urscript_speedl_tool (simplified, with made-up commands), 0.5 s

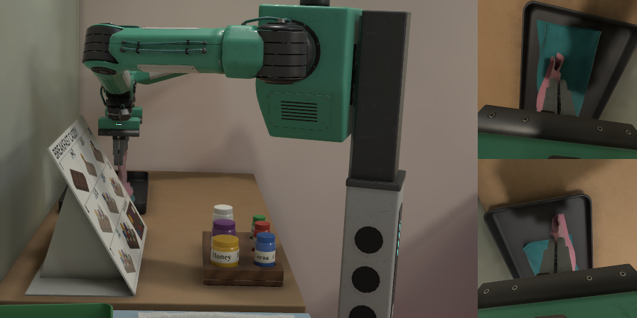R -336 421 2284, 1 100 0, 99 -1 11, 2. L -315 421 2050, 0 100 0, -99 0 -11, 2. Base. Camera 547, 1 19 98, 100 -4 0

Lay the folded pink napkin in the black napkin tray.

right: speedl(in_tool([-0.001, -0.108, 0.096, 0.00, 0.00, 0.00]), a=5)
right: rq_move(255)
left: speedl(in_tool([0.000, 0.107, 0.096, 0.00, 0.00, 0.00]), a=5)
left: rq_move(255)
set_base([0.000, 0.000, 0.000])
